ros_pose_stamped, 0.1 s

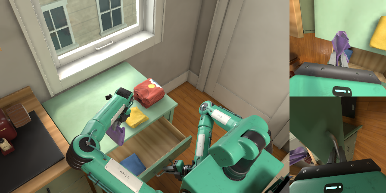R 345 9 672, 74 43 -52, -57 -1 -82, 10. L 615 141 910, 0 32 -95, -1 -95 -32, 11. Base. Camera -13 468 1912, 52 -43 -74, -64 -77 1
right_pose: {position: {x: 0.3448, y: 0.0094, z: 0.6724}, orientation: {x: -0.687, y: 0.538, z: -0.182, w: 0.453}}
right_gripper: {position: 0.0098}
left_pose: {position: {x: 0.6150, y: 0.1408, z: 0.9096}, orientation: {x: -0.987, y: 0.004, z: 0.000, w: 0.162}}
left_gripper: {position: 0.0113}
base: {forward: 0.0000, left: 0.0000, turn_left: 0.000}

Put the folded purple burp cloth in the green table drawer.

right_pose: {position: {x: 0.3446, y: 0.0094, z: 0.6725}, orientation: {x: -0.685, y: 0.539, z: -0.182, w: 0.455}}
right_gripper: {position: 0.0002}
left_pose: {position: {x: 0.5790, y: 0.1237, z: 0.9076}, orientation: {x: -0.985, y: 0.000, z: 0.001, w: 0.171}}
left_gripper: {position: 0.0062}
base: {forward: -0.0001, left: 0.0000, turn_left: 0.000}
